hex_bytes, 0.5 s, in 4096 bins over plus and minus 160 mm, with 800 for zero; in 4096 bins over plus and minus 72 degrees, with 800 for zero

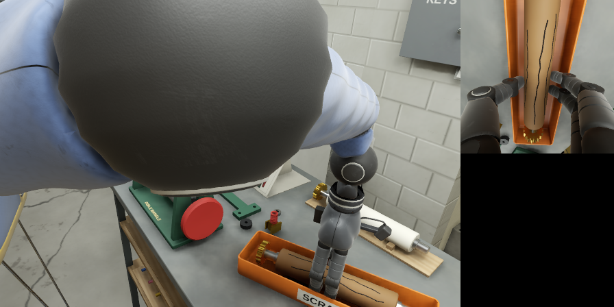R 215 528 494, 0 100 0, -51 0 -86, 45, tips 0 -35 176, 15 33 178, -15 32 179. Camera 581, 1 45 89, 100 -2 0

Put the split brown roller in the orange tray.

81E7875767FD7FD82A96980070E81A8008E781B8008F381C
